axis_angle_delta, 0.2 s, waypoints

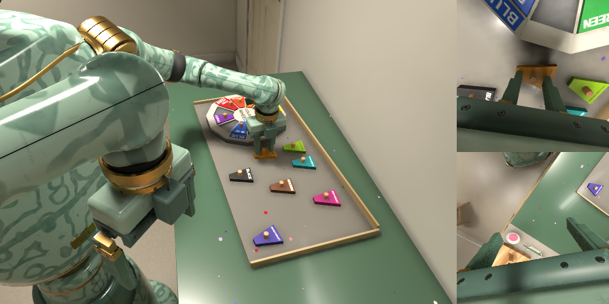R 411 -27 378, 0 0 -100, 0 100 0, 110. L 296 547 39, -1 0 -100, 66 75 0, 34. Base. Camera 616 -193 749, -39 63 -67, 86 51 -1

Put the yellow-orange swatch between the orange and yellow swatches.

right position: 0.0 0.0 0.0; rotation: 0.72 -0.68 -0.12 0.1
left position: 0.0 0.0 -0.3; rotation: 0.57 -0.72 0.41 0.2
base: 0.0 0.0 0.0
